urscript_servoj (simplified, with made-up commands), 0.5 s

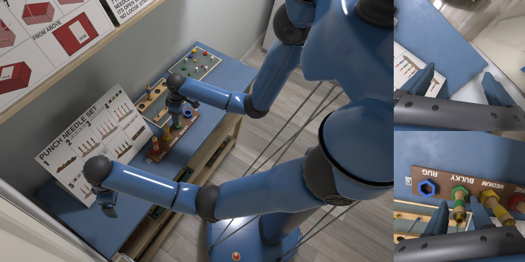R joints 18 -1 98 0 -97 -6, 410 -324 91, 0 0 -100, 22 98 0, 44. L joints -12 29 80 0 -108 11, 589 112 216, 0 0 -100, 0 100 0, 94. Torso joints 831. Base. Camera 342 443 1143, -2 -55 -84, -100 -1 3
right: servoj([0.3160, -0.0239, 1.7188, -0.0026, -1.6969, -0.0964])
right: rq_move(137)
left: servoj([-0.2007, 0.5007, 1.3914, -0.0002, -1.8924, 0.2005])
left: rq_move(0)
set_torso([0.831])
set_base([0.000, 0.000, 0.0000])

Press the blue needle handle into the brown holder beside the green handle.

right: servoj([0.3306, 0.0288, 1.8639, -0.0025, -1.8935, -0.1200])
left: servoj([-0.2012, 0.5025, 1.3878, -0.0003, -1.8910, 0.2009])
